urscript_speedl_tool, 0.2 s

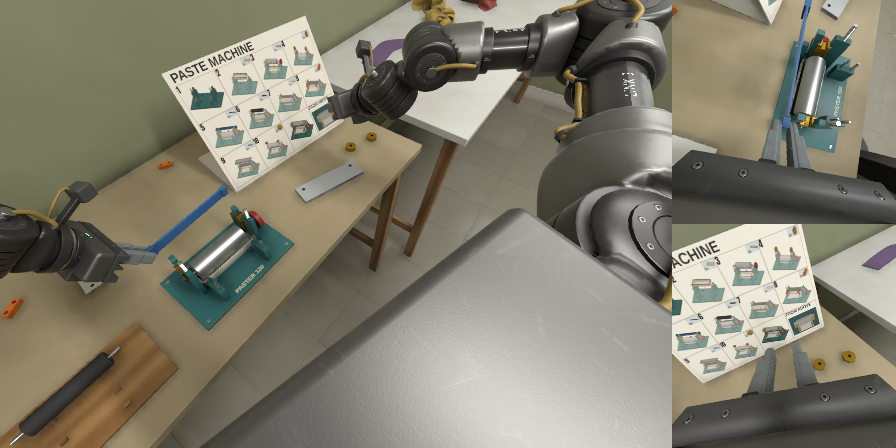R 4 404 631, -43 57 70, 85 0 52, 24. L -348 471 267, 28 87 41, 83 0 -56, 9. Base. Camera 1393, 0 81 58, 100 0 0

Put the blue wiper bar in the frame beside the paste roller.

speedl(in_tool([0.000, 0.000, 0.000, 0.00, 0.00, 0.00]), a=5) # right
rq_move(200) # right
speedl(in_tool([-0.030, 0.030, 0.072, -0.07, -0.01, 0.14]), a=5) # left
rq_move(255) # left
set_base([0.000, 0.000, 0.00])
